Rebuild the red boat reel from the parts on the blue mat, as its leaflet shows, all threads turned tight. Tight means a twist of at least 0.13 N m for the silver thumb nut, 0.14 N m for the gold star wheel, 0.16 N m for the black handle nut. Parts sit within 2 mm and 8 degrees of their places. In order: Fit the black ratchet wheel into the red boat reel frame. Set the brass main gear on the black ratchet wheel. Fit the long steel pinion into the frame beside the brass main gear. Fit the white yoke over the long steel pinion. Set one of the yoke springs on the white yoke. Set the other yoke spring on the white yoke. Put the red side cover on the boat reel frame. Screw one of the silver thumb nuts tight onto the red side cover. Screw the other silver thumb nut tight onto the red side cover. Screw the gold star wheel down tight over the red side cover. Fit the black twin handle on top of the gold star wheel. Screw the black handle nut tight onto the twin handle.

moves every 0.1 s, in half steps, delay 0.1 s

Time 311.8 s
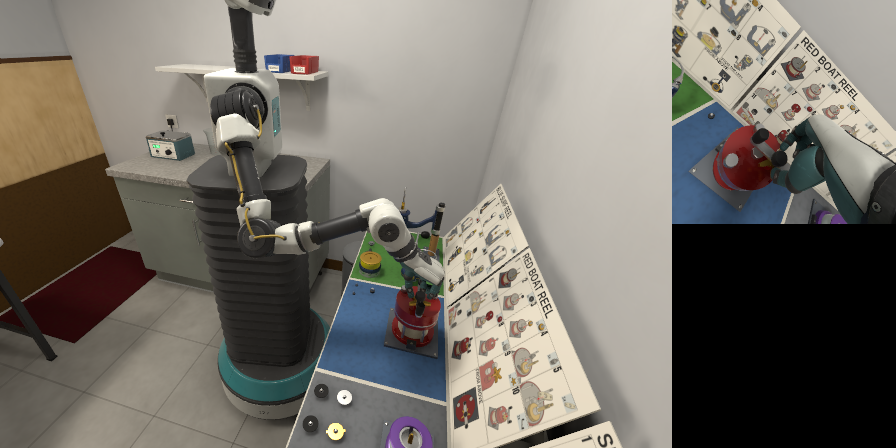C530 R557637397500600499600500501016t514525625i515569626m507543571r490540563l479539556e458611415

R500496500502398500500m500500502r500500502l500500502
R500496502500396500500
R501494504502406500500m500501502r500500502l500500501
R501494506502442500500l500500501
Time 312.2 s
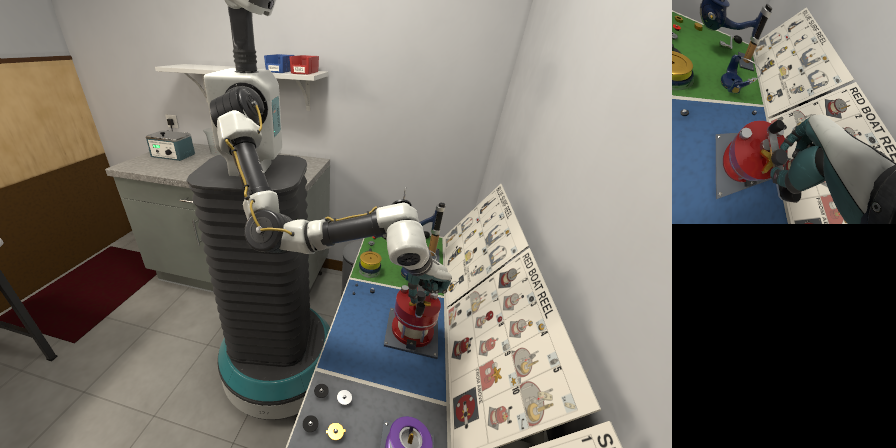C530 R557638396500600499575501566016t515525625i515569626m507543573r490540565l479539558e466601408

R499494504500476500500
R496496503500496500500
hold
Rt500502500i500497500
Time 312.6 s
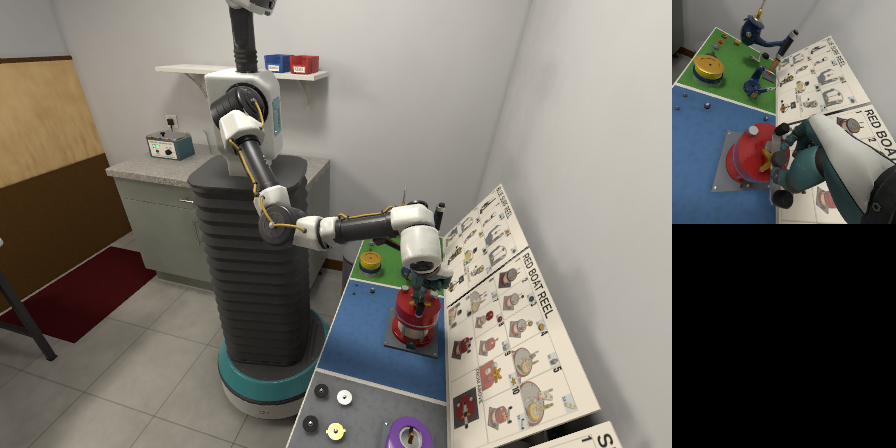C530 R557637397500600500562500579016t515525625i515569626m507544574r490540566l479539559e473598409

R498496502t500506500i500493500
R496496503
R496496501500504500500t500506500i501493500
R496496501500510500500t501505498i501494498
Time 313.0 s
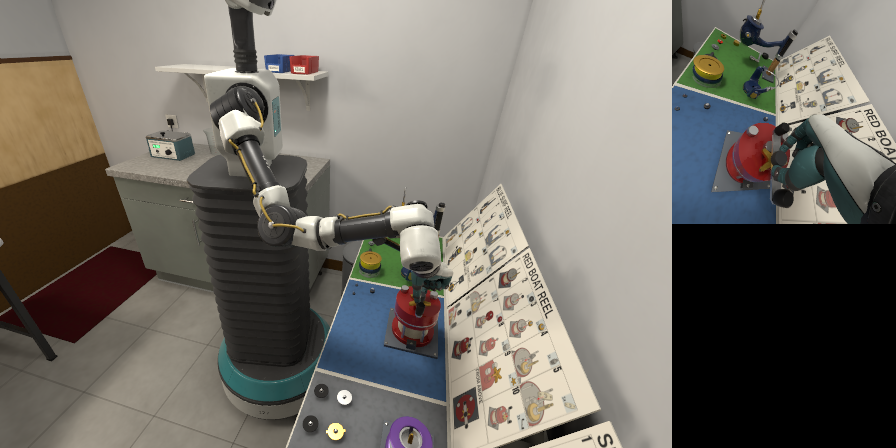C530 R557637397500600500562500578011t514528625i515565626m507544574r490540566l479539559e473598409

R496496501498536500500t501510497i502487496m500500497r500500498l500501498
R496498501498570500500t502516494i503481493r500500497l501500497
R496496501500592500500t503517495m500500497l501501497
R494496501500600500500m500500497r500500497l501501497
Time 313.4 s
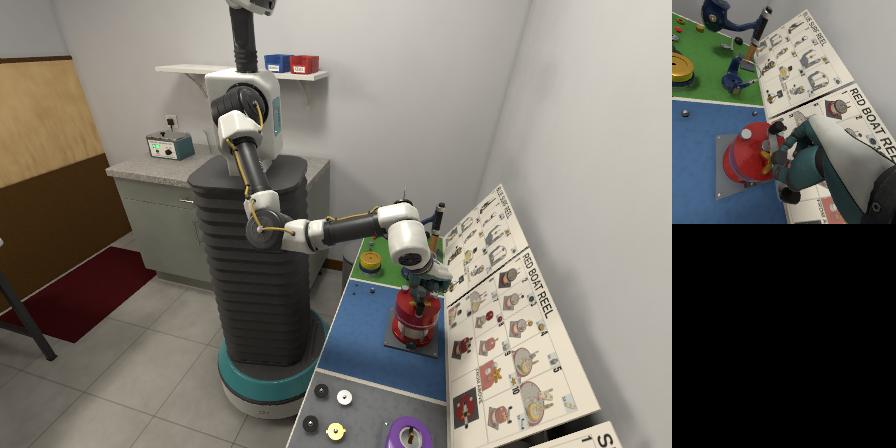C530 R557637397500600500584500554009t514530624i515564626m507544572r490540564l479539557e466601407

R496496503500604500500m500500497r500500497
R497496505498606500500m500500497l500500498
R497496505498608498500m500500497r500500497l500500498
R498496502498608498500
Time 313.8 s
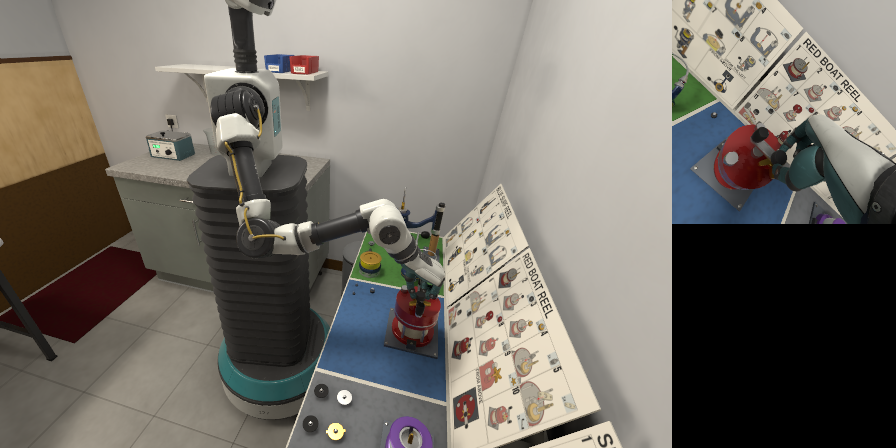C530 R557637396499600500599501485009t514530624i515564626m507544568r491540561l479540554e458610413

R498496502498610500500m500500497r500501497l500501498
R498496502498608500500
R498496502498608500500m500500497l500501498
R498496502498610500500r499501499
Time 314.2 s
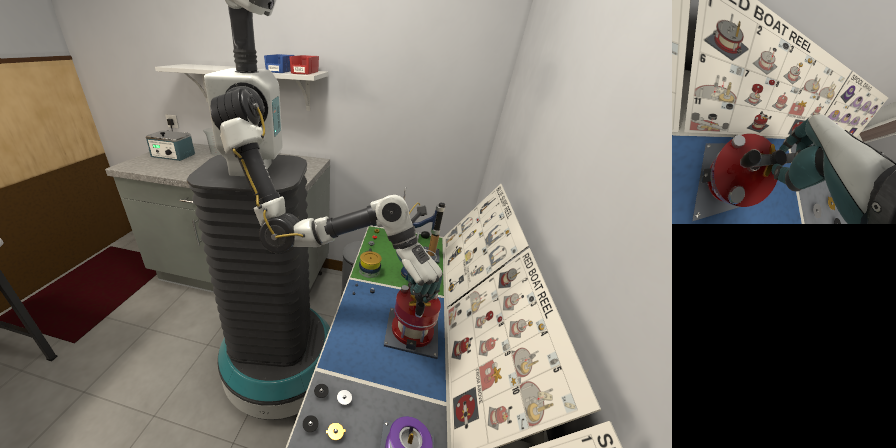C530 R557637396500600500562500421009t515530624i515564626m507544565r491541558l479541552e466617432

R498494502498590502500
R499494504498552502500m499501499r499501499l500501499
R498494502
Rt503512497i502487496m500501499r500501499
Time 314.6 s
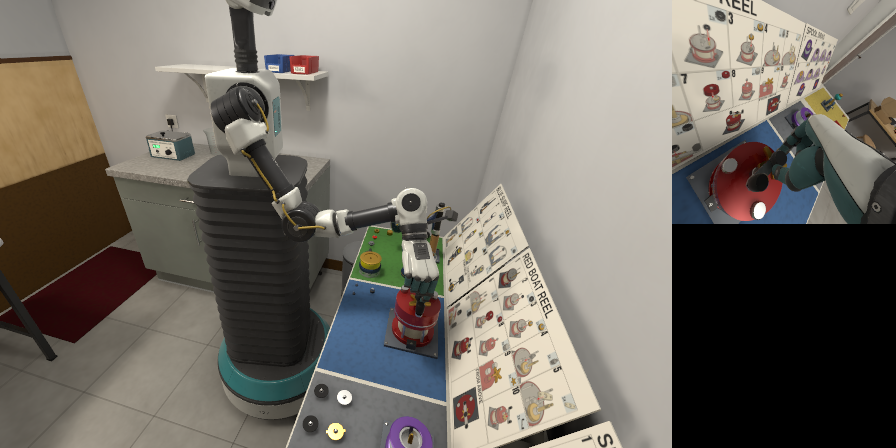C530 R557637397500600500516500401009t514530624i515563626m506545563r490542557l478542551e479614443

Rt502507498i501492498r500501499
hold
Rr500501500l500500501
Rm500500501
R499494504
hold
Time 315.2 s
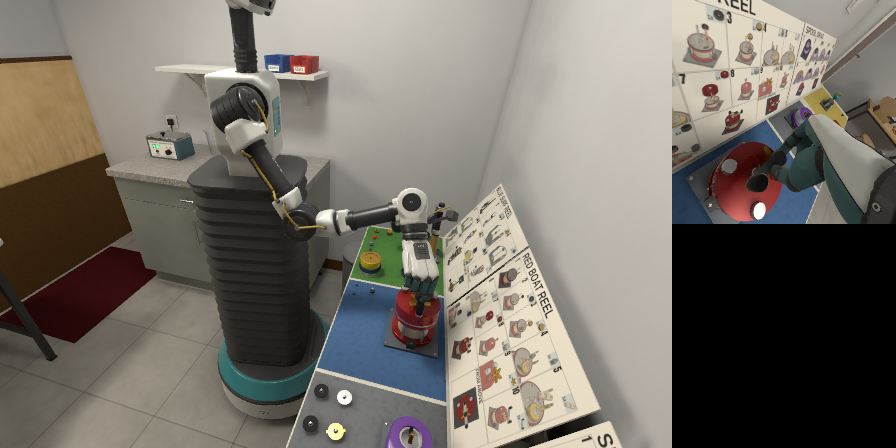C530 R557637397499600500516500401011t515529624i515564626m507545563r490543556l478542551e479614443

hold
R498494502500494498500t502506499i501493498
R498492502500482498500t500502499i500497499
R498494502500448500500t500499500i500501500
R498494502500412500500t500497500i500503500
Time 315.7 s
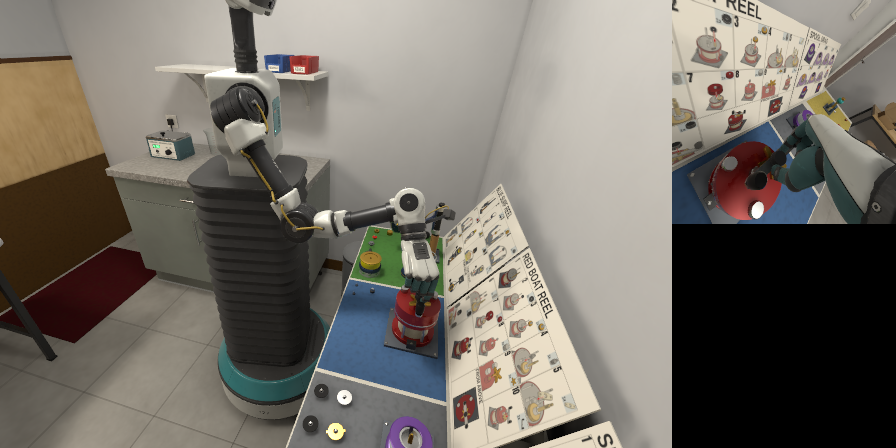C530 R557637397500600500525500403012t515528624i515565626m507545563r490543556l478542551e478615442

R496496501500392500500t500496500i500504500
R496496501500388500500
R498498500502386500500t500499500i500503500m500499501r500499501l500499501
R500498502502388500500i500501500m500499505r500500503
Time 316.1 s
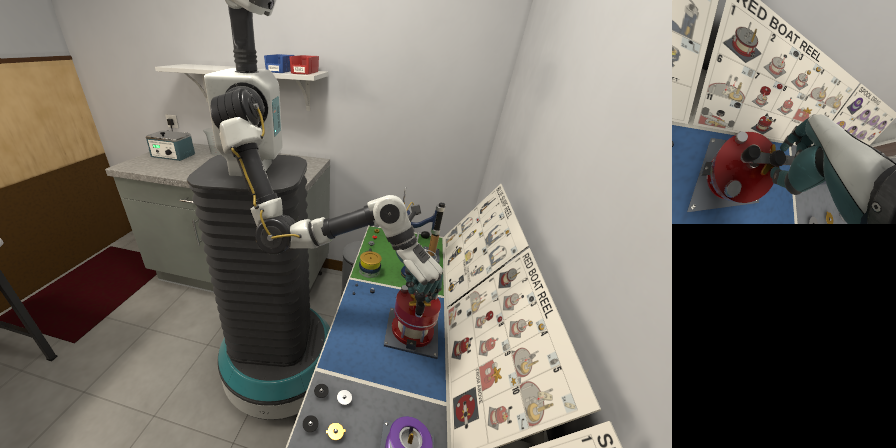C530 R557637397499600499584500445017t515524624i515569626m507545564r490543556l478542551e464617429

R498496502502392500500m500498507r500498506l501499503
R499496504502396500500m499499507r500499503l501498506
R498496502502396500500i500499500m499500505r500497504
R500496502502396500500r500499505l500500503
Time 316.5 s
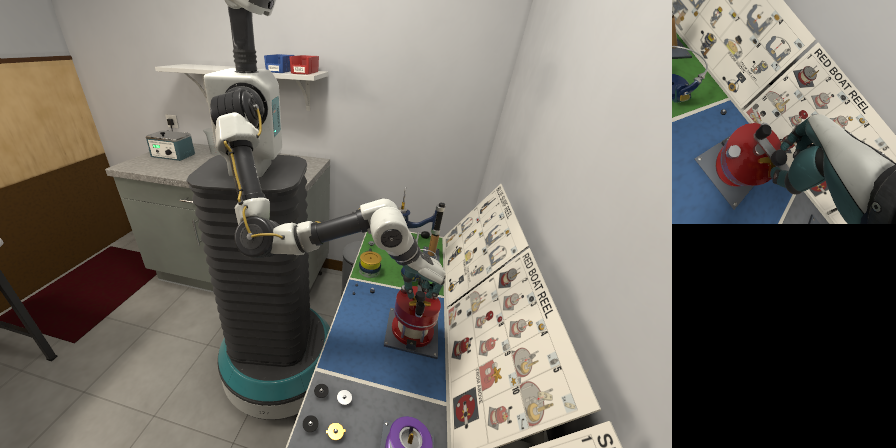C530 R557637397499600499598501518016t515525624i515570626m506543571r490541561l478540556e458608411

R500496500502400500500m500500502l500500502
R500496500502400500500m500500502r500500502
R501496504502416500500r500500501
R499494506502450500500
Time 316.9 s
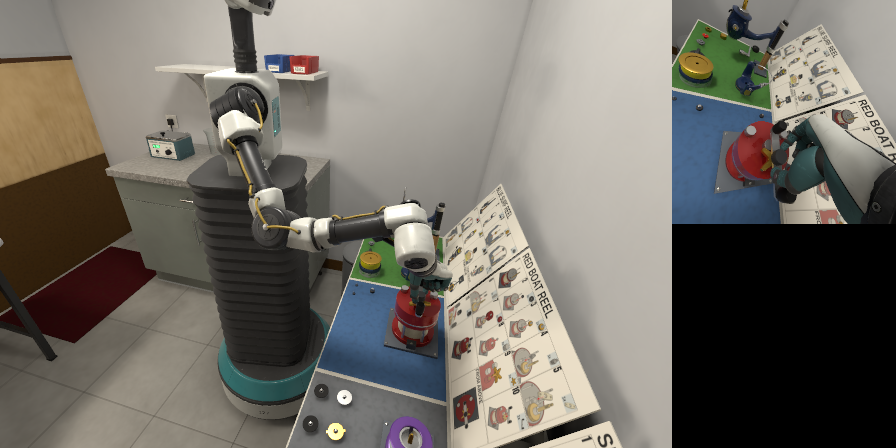C530 R557637396500600500564500577016t515525624i515569626m506543573r490540565l478540559e470599408

R497496505500484500500l501500501
hold
hold
hold
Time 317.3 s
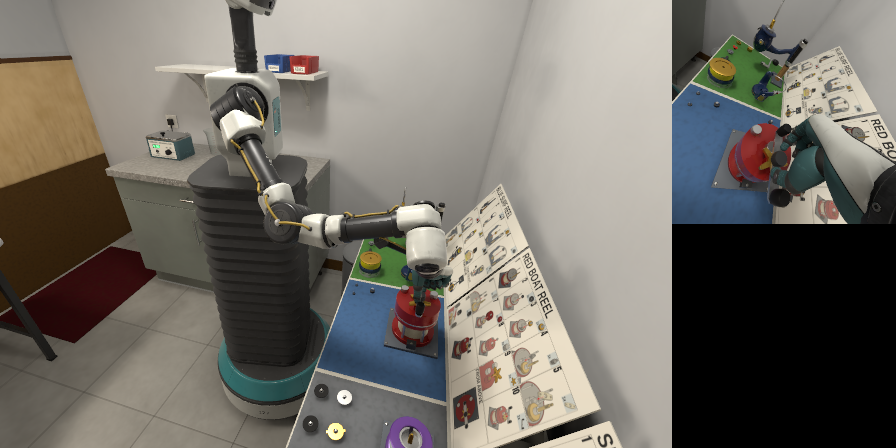C530 R557637397500600500553500585016t515525624i515569626m506543574r490540566l479539559e476596410

hold
hold
R498498502
hold
hold
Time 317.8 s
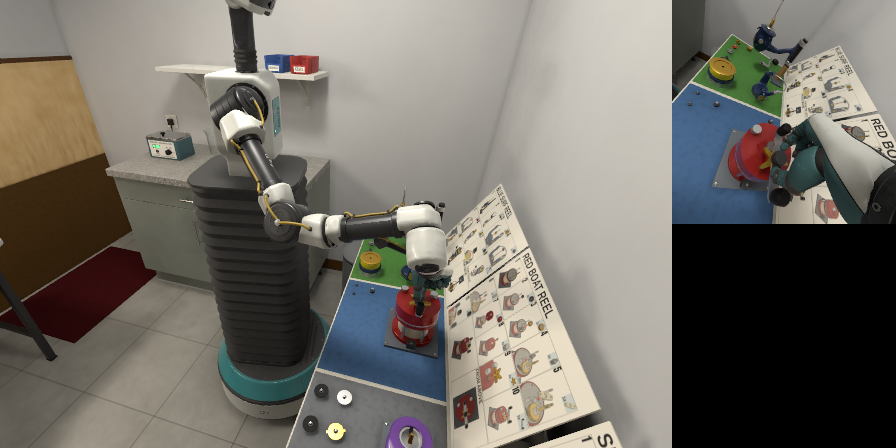C530 R557637397500600500553500585016t515525624i515569626m506543574r490540566l479540560e477596410

hold
Rt500504500i500493499
hold
R499496504500504500500t500504500i500494500
R498496502500516500500t500504500i500500499
R496496501500548500500t500502499i500497499
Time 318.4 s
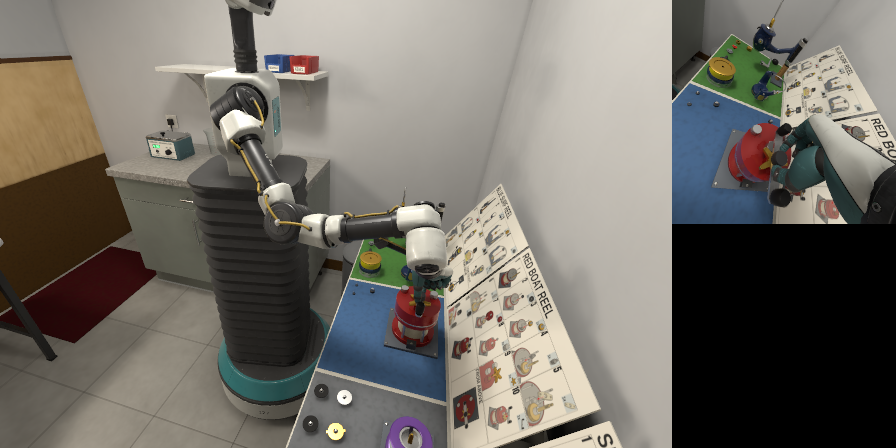C530 R557637397500600500555500584012t515528624i515565626m506543574r490540566l479540560e475597410

R496496501498582498500t501508498i501492498m500500499r500500498l500500499
R496498503500598498500t501512497i502486497m500500497r500500497l500500497
R496496503500600498500t501512497i502484496
R498496502500604500500t502512497m500500497r500500497
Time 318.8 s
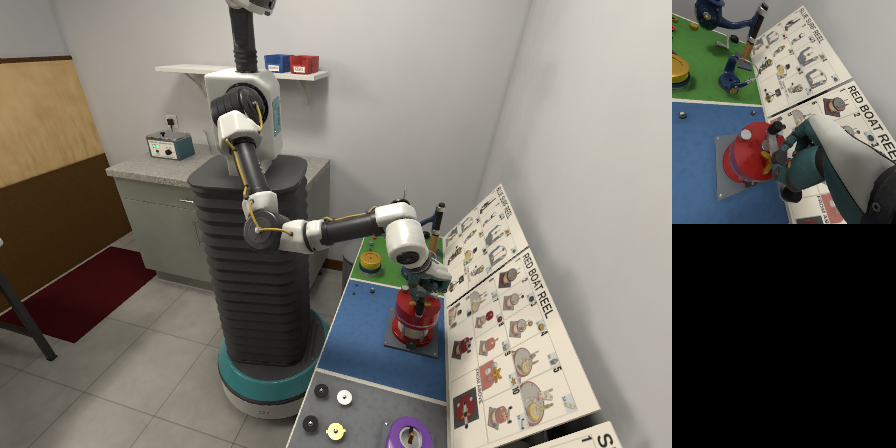C530 R557637397500600500586500550009t515530624i515565626m506544573r490540565l479540558e463602407

R499498504500606500500i502484495m500500497r500500497l501501498
R498498502500608500500m500500497l501501498
R498496502498608500500m500500497r500500497l501501498
R498496502498608500500m500500497l500500498
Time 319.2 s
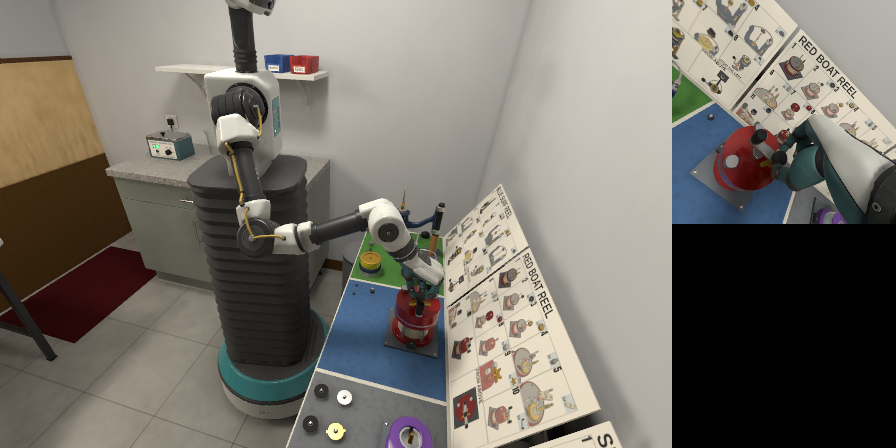C530 R557637397500600501598500480009t515530624i515565626m506544569r490540561l479540555e458612416

R498496502498608500500m500500497r500501497l500500498
R498496502498608502500
R498496502498606502500t502513496m500500497r500501498l500501498
R498496502498574502500
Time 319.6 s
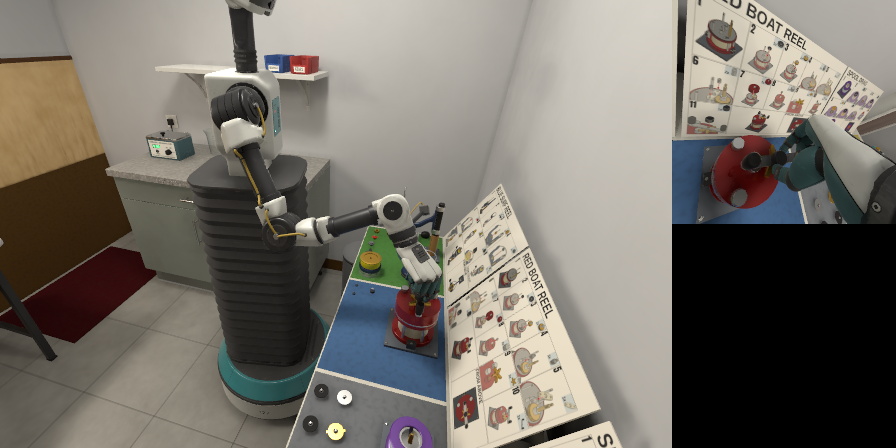C530 R557637397501600501557500418009t514530624i515564625m506544566r490541558l479541553e469617436

R497496505498534500500
Rt506514496i502487496m500501499r499501499l500501499
hold
hold
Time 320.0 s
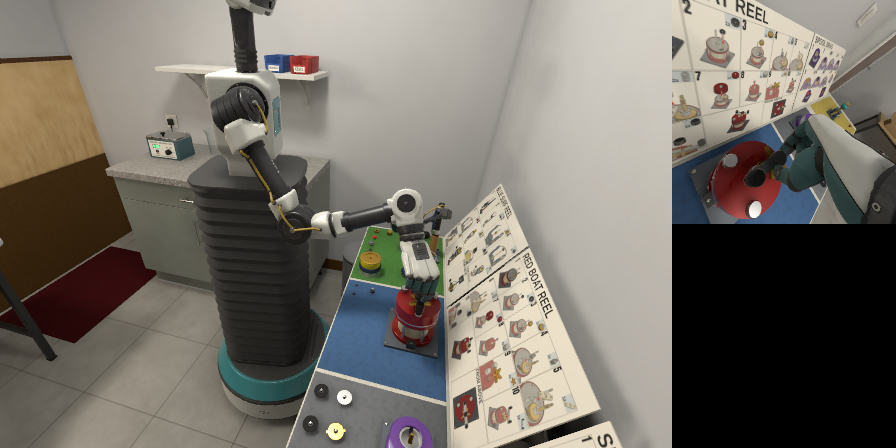C530 R557637397500600500527500404009t512530624i515563625m506544563r490541557l478542552e476616442

Rt506513496r500502499
Rt506511497i502488497r500501499
R500496502500496500500t502505499i500495499
R500496502500488500500t500499500i500501500r500499501
R498496502500456500500t500497500i500502500r500499501
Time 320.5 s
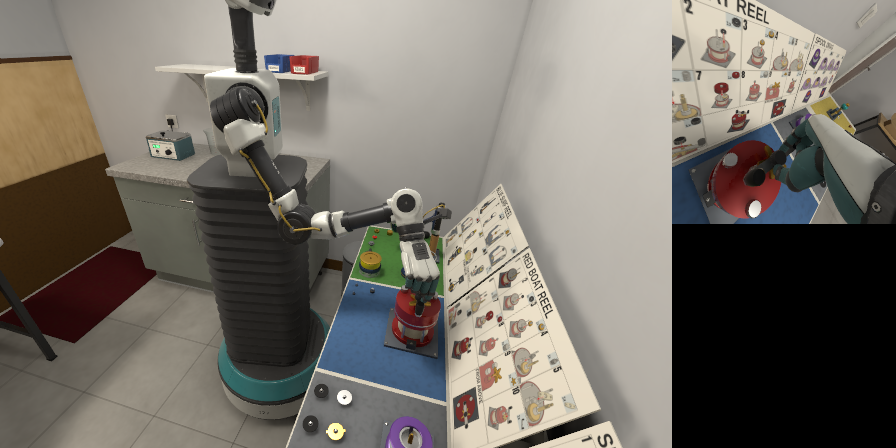C530 R557637397500600500528500404010t513530624i515564626m506545563r490543556l478542551e476616442

R498496502500422500500t500496500i500503500
R498496500500398500500
R498496500500394500500t500498500
R498496500500392500500t501499500i500501500m500499505r500500503l500500502
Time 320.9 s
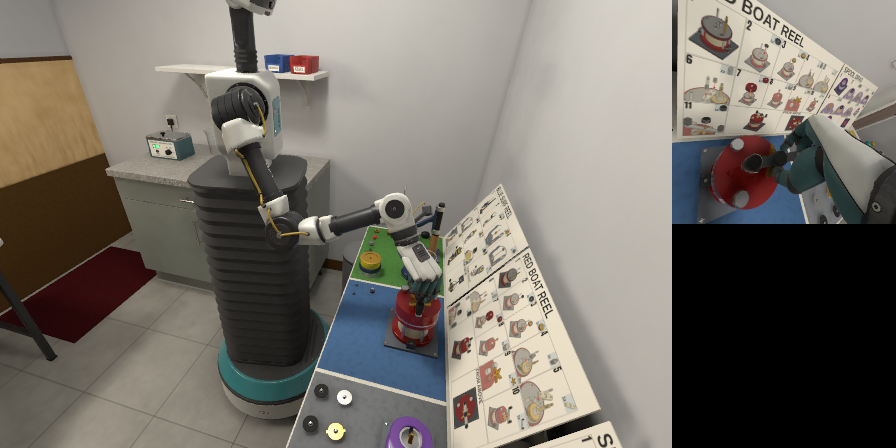C530 R557637397500600500568500427015t512526624i515567626m506545563r490542557l478542551e467617433

R498496502502392500500t502499501m500500506r500499504l501498505
R498494502502394500500m500500506r500499503l501497506
R498494502502396500500m500500504r500499506l500499503
R499494504491420497500t501500500m500500502l500500502
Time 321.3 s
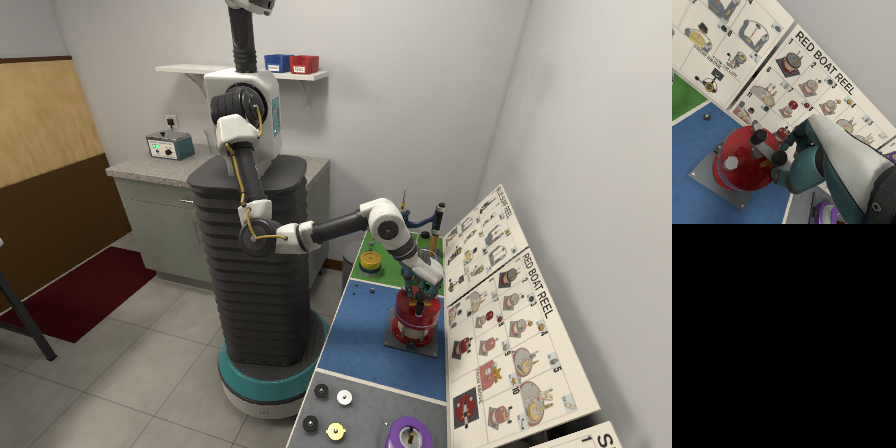C530 R557637397499600499600501493017t514525625i515569626m506544568r490541560l479540555e458610414

R499494506478454491500m500500502r500500504l500500502
R498498511468478489500m500500502r500500502
R496498511466486487500t501500500m500500502
R495498509466486487500m500500502r500500501l500500501
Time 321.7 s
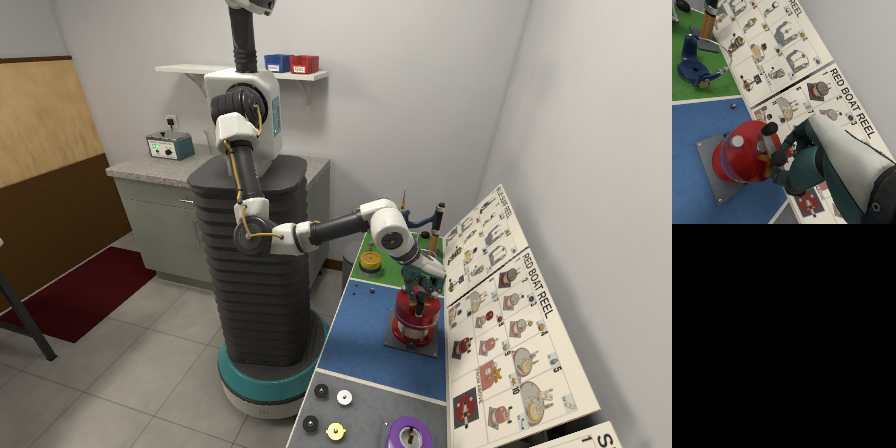C530 R557637397505599487595500532017t514525625i515569626m506544571r490540565l478540558e457608411

R495498507466486487500m500500502
R495500507465486485500l501499501
R495500507467486485500
R497498507476488490500
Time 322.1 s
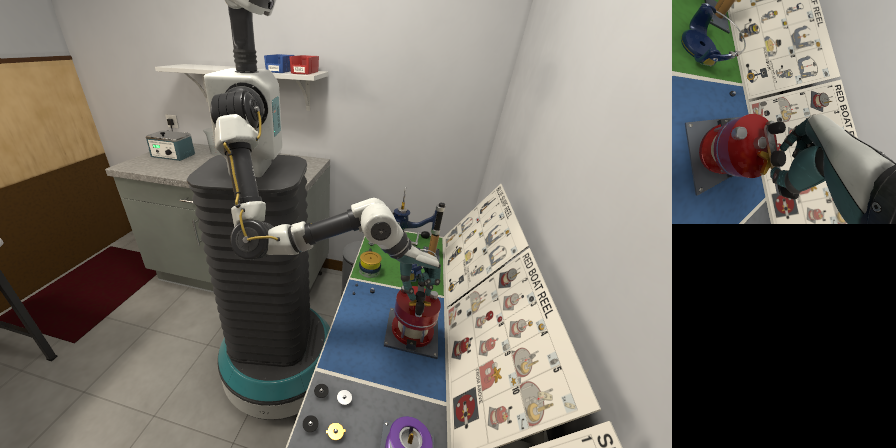C530 R557637397517592464591500542016t515525625i515569626m507544573r490540566l478540559e452613416

R499498504489494494500
hold
hold
hold
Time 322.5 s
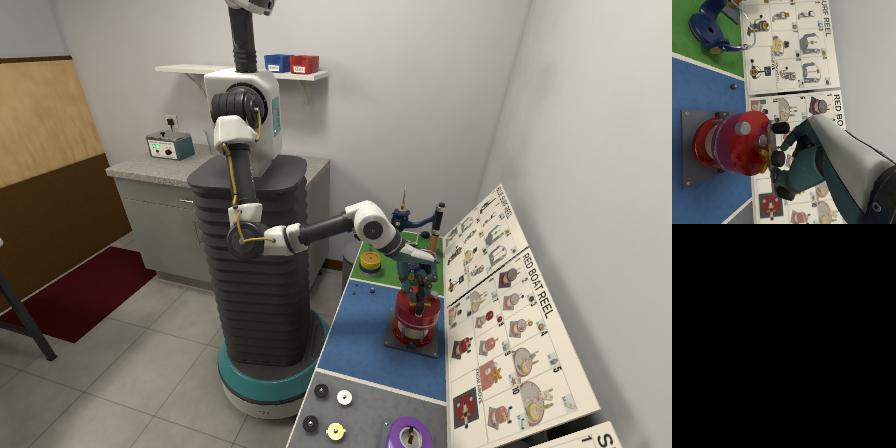C530 R556637398524586456589500546016t515525625i515569626m507544574r490540566l479539559e449615418

Rt500506500i500494500
hold
Rt500506500i500494500
Rt500502499i500496499
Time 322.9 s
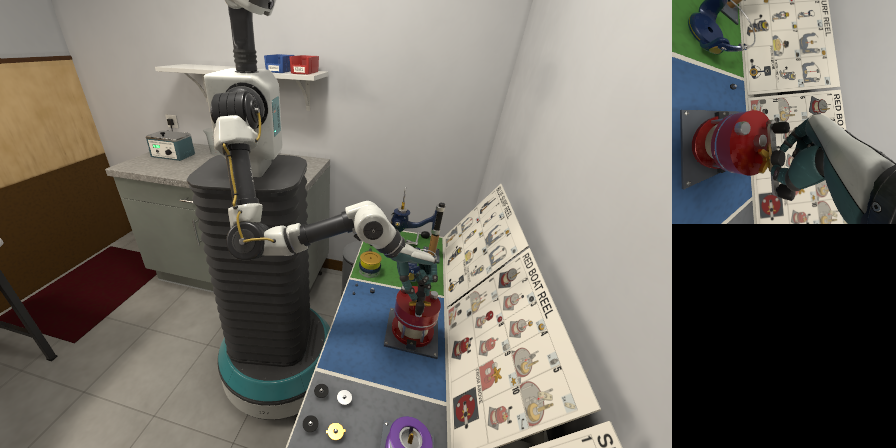C530 R557637398524587456589500546011t515528625i515566626m507544574r490540566l479539559e449615418

Rt501515496i502483495m500500499r500500498l500500499
Rt503527490i505472489m500500497r500500497l500500497
R500498502500506500500t504533486i507466484l501500497
R501498504500520500500m500500497r500500497
R505498503500534502500t503533486i507466484m500500497r500500497l501501497
R505498505500540502500m500500497
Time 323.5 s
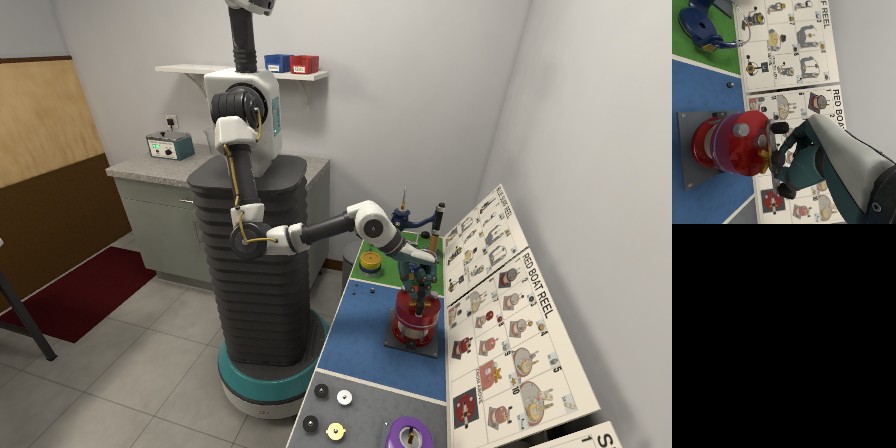C530 R557637398520587454592500538008t515531624i515564626m507544570r490540563l479539556e451616420

R505498503498542500500t504533485m500500497r500500497
R504498501498542500500t506534485m500500497r500500497l500500498
R502498502498542500500
R502498502498542500500i506469485m500500497r500501497l500500498
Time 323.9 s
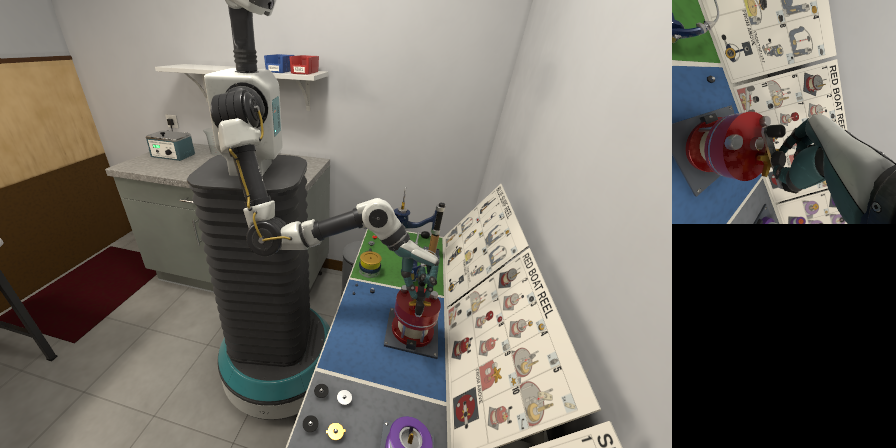C530 R557638398505587451599500510009t512530624i515562625m507544567r490540559l479540553e457620432

R502498502498542500500
R502496502500542500500
R500496502500536500500t510535485m500501498r499501499l500501499
R500496502498522500500
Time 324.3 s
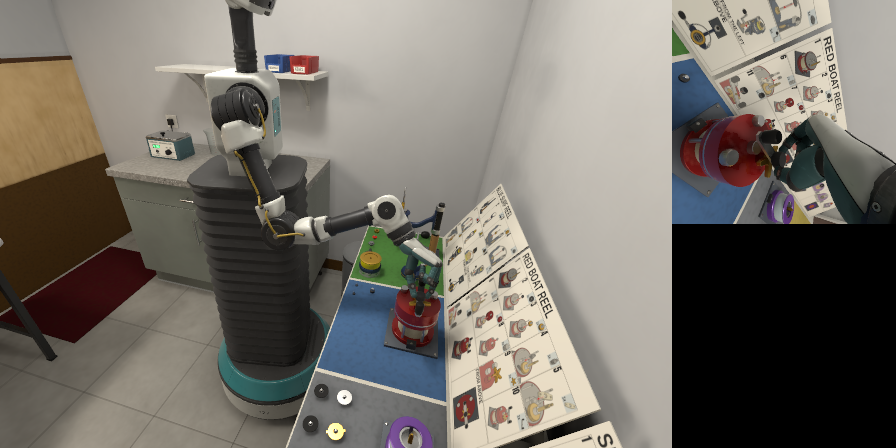C530 R558638398491587451598500481009t510529624i516562625m507544564r490541557l479540552e465621441

R498496502498510502500
Rt512535484i505470486r500502499l500501500
hold
R496496501500500500500t511532488i504473488
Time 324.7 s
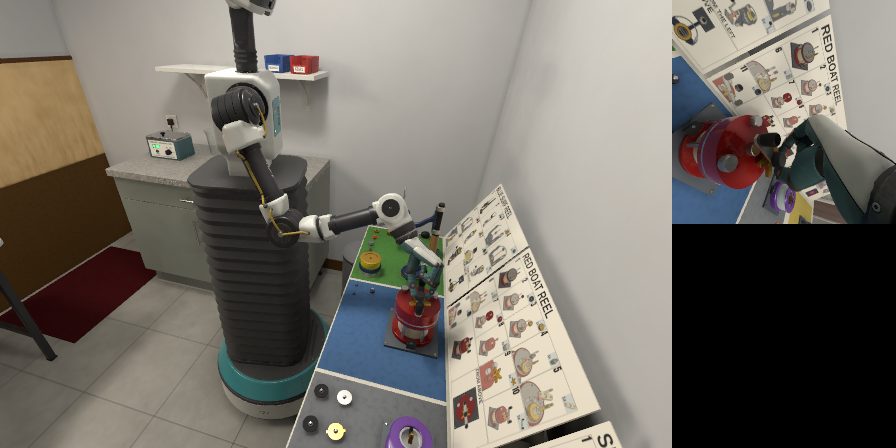C530 R558638398487587452597500475009t511529624i516562625m507545563r490542556l478541551e468620444

Rt505515496i502487496r500499500
Rt499500500i500501500l500499500
Rt499498500i500502500
R498498502t499496500i500504500
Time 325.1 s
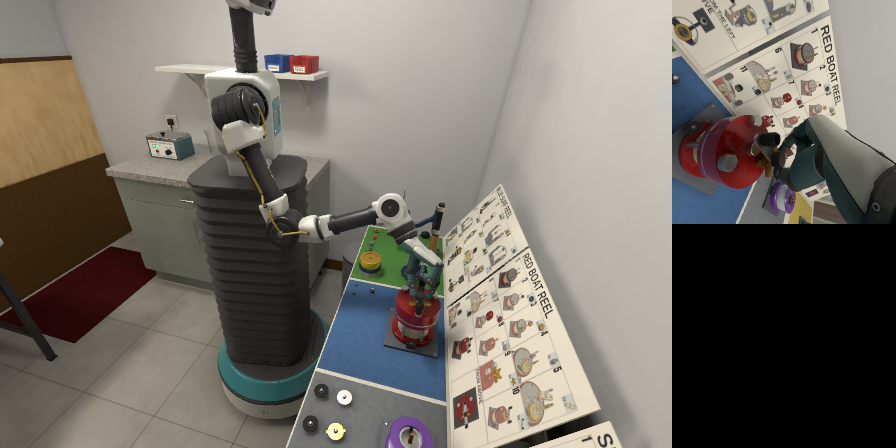C530 R558637398488587452597500475011t511528625i516564625m507545563r490542556l478541551e467620443

Rt501493500i499506500m500499504r500499503l501499502
Rt503495500i499507500m500498507r500499504l501499505
Rt504499500i499503500m500498507r500499507
Rm499500506
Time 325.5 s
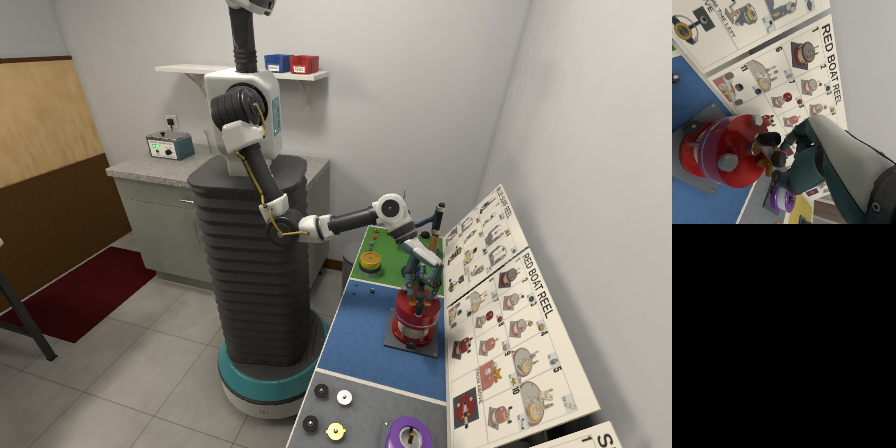C530 R557638398487587452597500475020t513522625i516570625m507543568r490541559l478540554e467620444

Rm499500505r500500504l500500502
Rr500500502l500500502
Rm500500502r500500502
Rr500500502l500500502
hold
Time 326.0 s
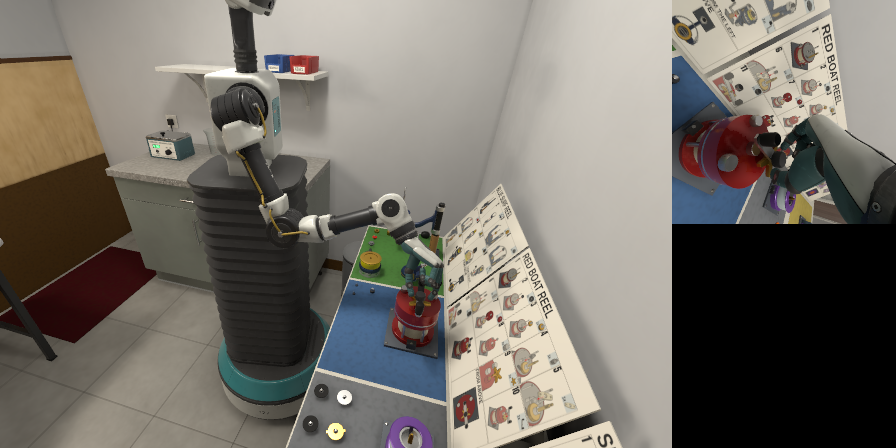C530 R558638398487587452597500475018t515524625i516570625m506543574r490540565l478540558e468620444

Rt500506500i499495500l501499502
hold
Rt501506500i500495500
Rt500501500i500494500
hold
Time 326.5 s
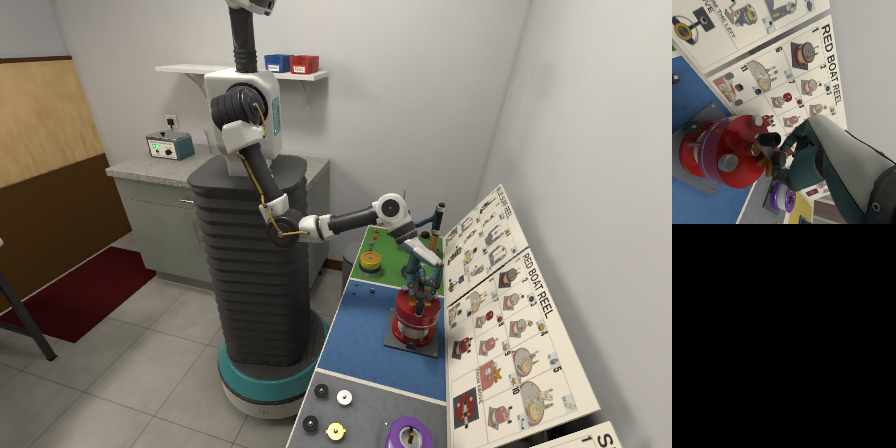C530 R557638398487587452597500475012t515527625i515566625m506543574r490540566l479539560e468620444

Rt500504499i500497499
Rt502518495i503485495m500500499r500500498l500501498
Rt503530489i505475489m500500497r500500497l500500497
R498496502500504500500t504536485i506469486l501500497
R500496500500520500500t504534485m500500497r500500497l501500497
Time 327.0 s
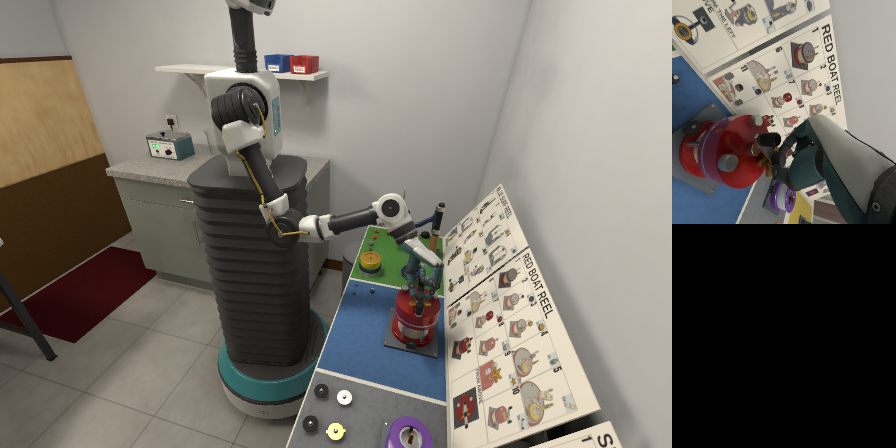C530 R557638398487587452597500475008t515530624i519563625m506543572r490540564l479539558e468620444

R502496500500534500500i502470485m500500497r500500497
R502494498498540500500m500500497l500500498
R501494496498542500500i505470486m500500497r500500497l500500498
R499494496498544500500
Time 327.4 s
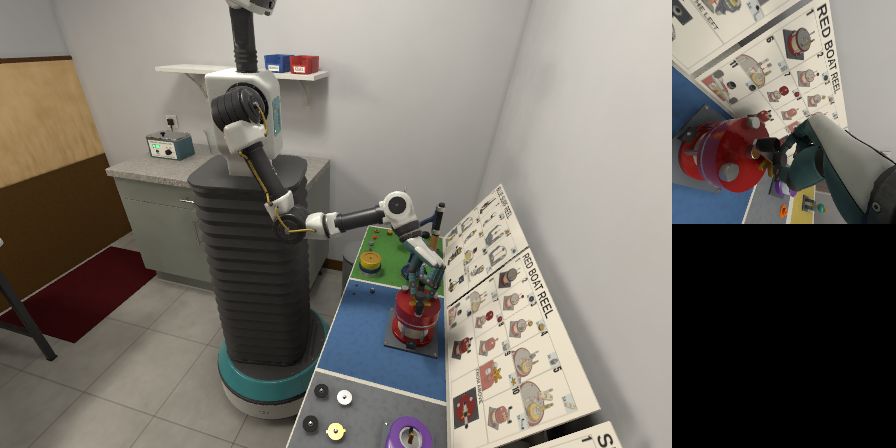C530 R558638398479587455590500457008t513530624i516562625m506543569r490540561l479539555e473619447

R499492496498544500500t509535485i504472487m500500497r500501497l500501498
R497492494498544500500
R498492498500538500500
R498494500500524502500t510535485m500501498r499501498l500501498
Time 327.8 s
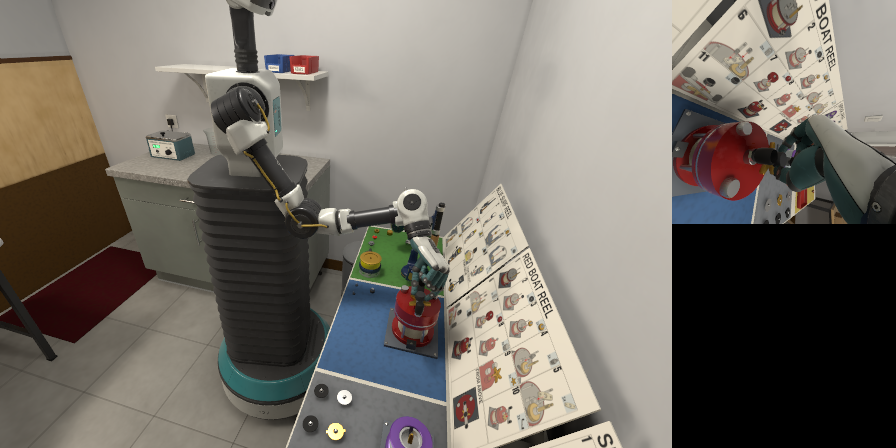C530 R558638397467587463574500433008t511529624i517562625m506543565r490541558l479540553e481615450

hold
hold
Rt508531488i503474489m500501499r500501499
Rt504515496i501488496
Rt499499500i500501500m500500501r500500501
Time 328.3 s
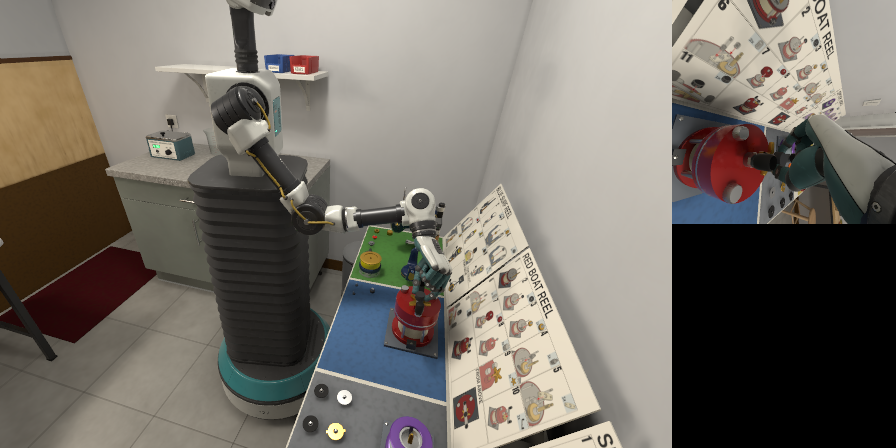C530 R558638398463587467567500426009t514530624i517562625m506545563r490542556l478541551e484613450

Rt499497500i500502500m500499501r500499501
Rt500496500i500504500
R496496501t501486499i500513500m500499503r500500502l500500502
Rt501476499i499529500m500500506r500500504l500499503
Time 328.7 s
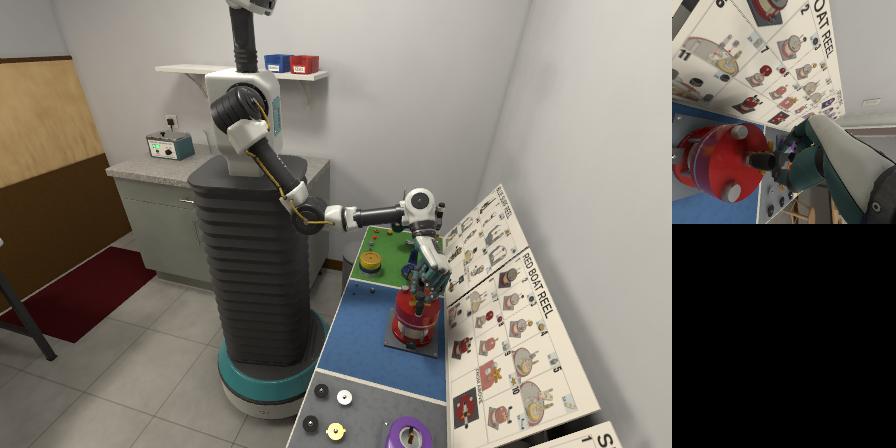C530 R558637397462587467567500425014t514526625i517566625m506544564r490541557l478541551e484613450

Rt501469499i499535499m500499507r500499503l501498507
Rt501472499i499528498m500500506r500499506
Ri499514498m500500504
Rm500500503r500500504l500500502
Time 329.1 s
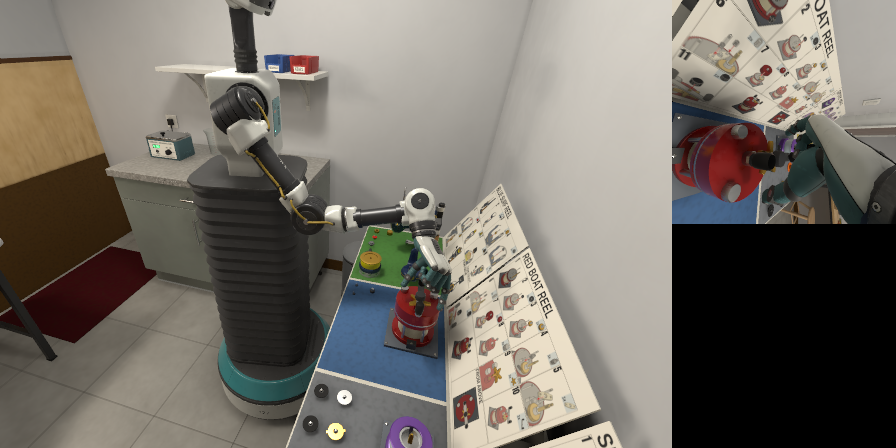C530 R558637397462586467567501425067t515492624i516603624m506543572r490540563l479539558e484612450

Rm500500502r500500502
Rr500500502l500500501
Rr500500501
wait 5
R498486502
R498470502
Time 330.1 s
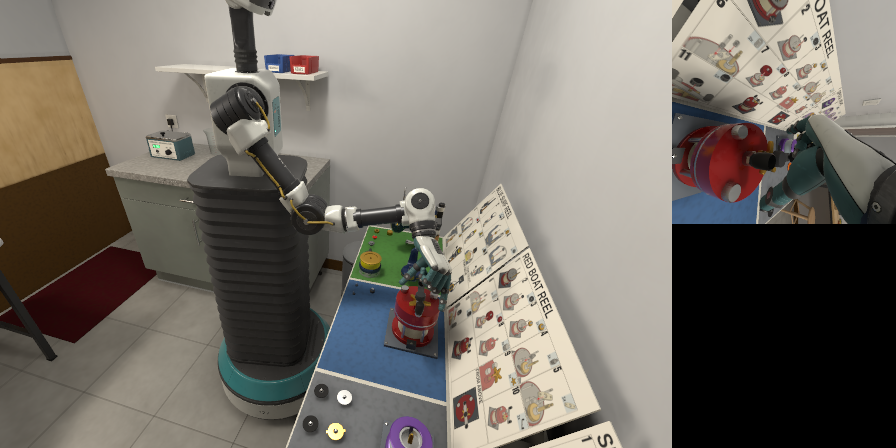C530 R558637397462586467567501425071t515488623i515605624m506543574r490540566l479539559e484612450

R496454501498498500500
R489446498498494500500
R473444486498490500500
R453448473498486502500
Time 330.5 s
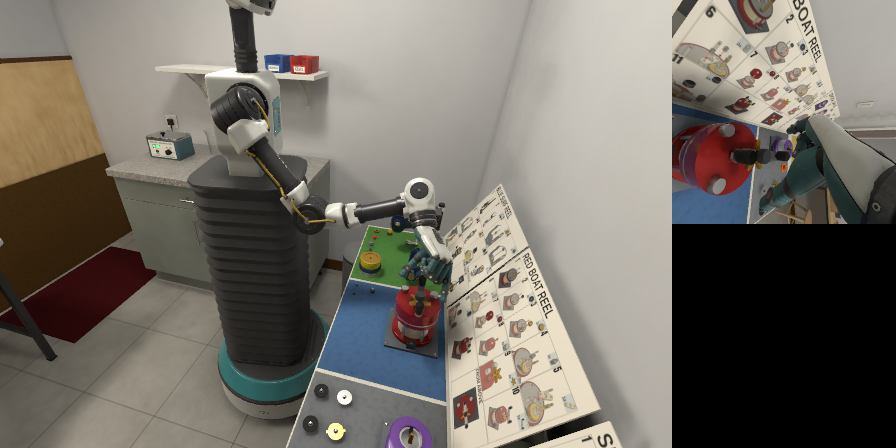C530 R557629397463586465569500427071t515488623i515605624m506543574r490540566l479539559e485612449

R431458460497484505500
R417468450497482505500
R411480447496480503500
R411490447494480503500
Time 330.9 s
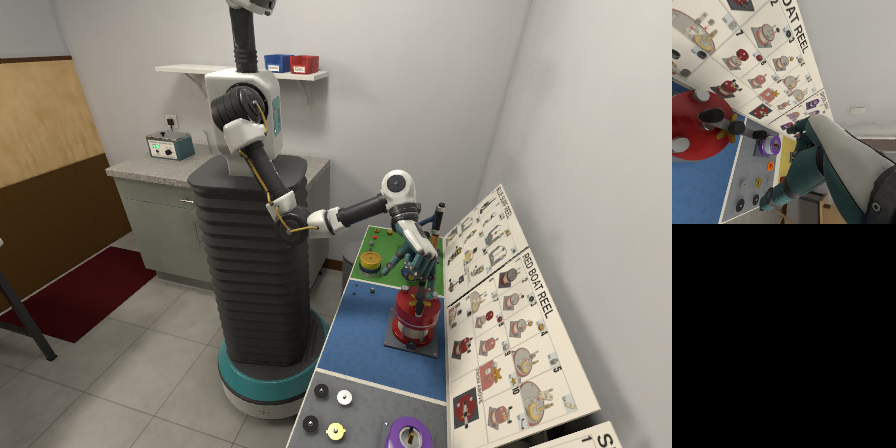C530 R543621387466585459577500436071t515488623i515605624m506543574r490540566l479539559e475616439

R417502452494480503500
R426512457496482503500
R444522468496486503500
R465530481498490502500
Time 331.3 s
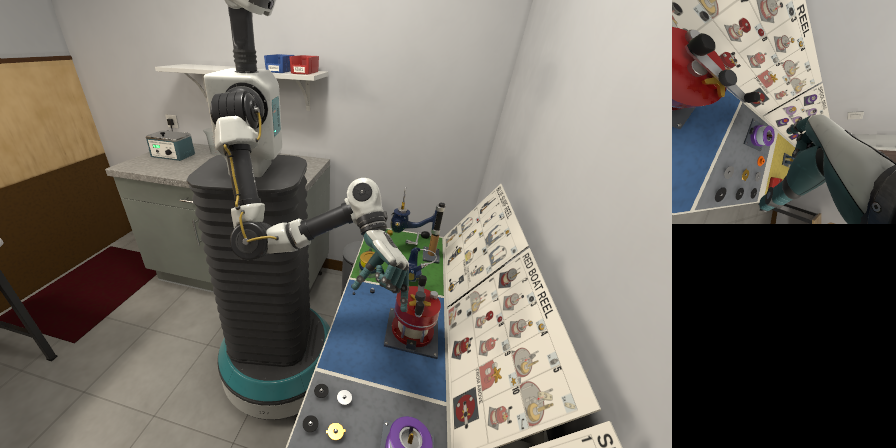C530 R525624376471582451585500448071t515488623i515605624m506543574r490540566l479539559e446614416

R483526495498494502500
hold
hold
hold
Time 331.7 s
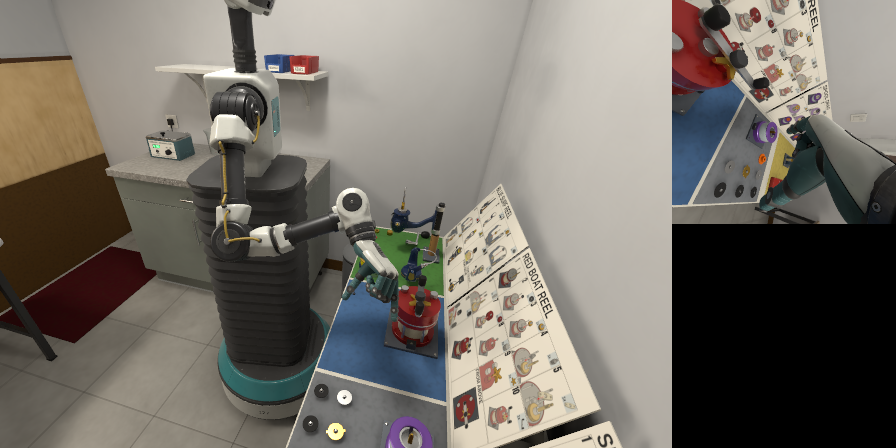C530 R523627375471582450587500451071t515488623i515605624m506543574r490540566l479539559e441614414

R500498500
hold
hold
hold
